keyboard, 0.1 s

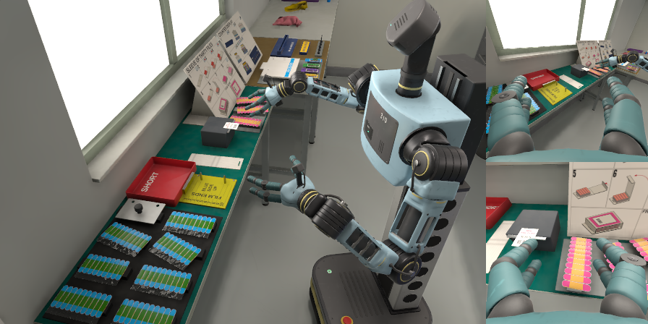R 12 759 1402, -86 50 10, 13 3 99, 84, tips 19 -50 131, 19 50 131, -19 50 131, -19 -50 131. L 60 615 757, -51 12 85, 85 -7 52, 112, tips 19 66 131, 19 -66 131, -19 -66 131, -19 66 131. Base. Camera 1675, -2 60 80, 100 3 0

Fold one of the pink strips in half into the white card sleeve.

R> a1 f2 w5 e3 l1 x1
